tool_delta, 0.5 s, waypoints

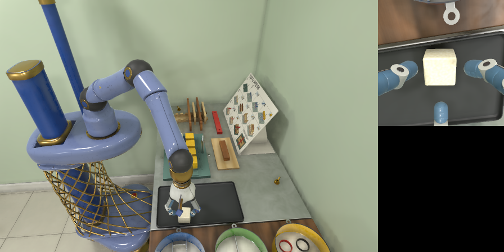R -36 741 475, 0 100 1, -82 -1 57, 60, tips 0 -38 146, 33 19 147, -33 19 147. Base. Camera 817, -1 60 80, 100 2 0

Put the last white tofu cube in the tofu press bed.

R498499529501501498499t500500500i500500500m500500500 B500500500
